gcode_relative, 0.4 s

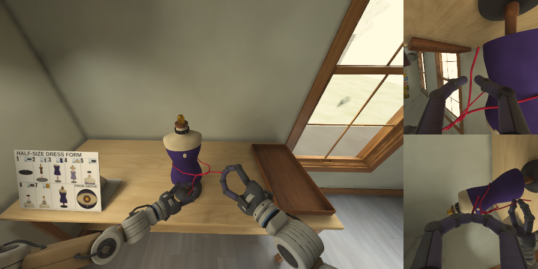R 397 -74 343, 86 51 -10, -28 31 -91, 0, tips 0 -5 132, 0 7 133. L 442 40 188, 71 -66 -24, 68 73 0, 12, tips 0 15 146, 0 -14 146. Base. Camera 103 0 704, 81 0 -58, 0 -100 0

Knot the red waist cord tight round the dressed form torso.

T2 G91 G1 X0.0 Y0.0 Z0.0 A0.0 B0.0 C0.0 S2.1
T2 M100 (thumb) 0.0 -6.4 -0.2
T2 M100 (index) 0.0 6.1 0.0
